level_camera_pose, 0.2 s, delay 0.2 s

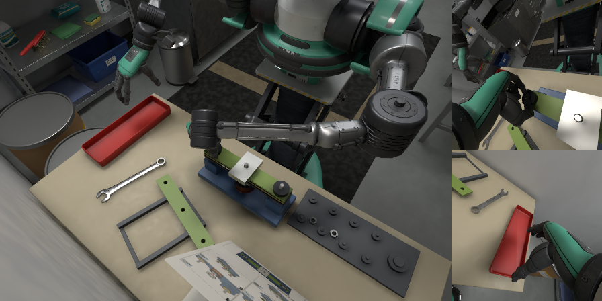R -277 587 669, 1 100 -1, -74 1 -67, 96, tips 15 -12 123, 21 106 124, 4 106 125, -13 107 122, -28 104 102. L -50 590 447, 1 100 -1, 16 -1 -99, 4, tips 18 -33 106, 18 -61 108, 6 -43 72, -9 -40 64, -21 -40 58. Base. Camera 1542, -2 80 60, 100 3 0
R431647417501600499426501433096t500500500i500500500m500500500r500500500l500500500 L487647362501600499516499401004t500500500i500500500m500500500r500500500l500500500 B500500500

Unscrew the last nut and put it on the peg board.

L488647361501600500585499448000t501487494i503514493m500500496r500500496l500500497
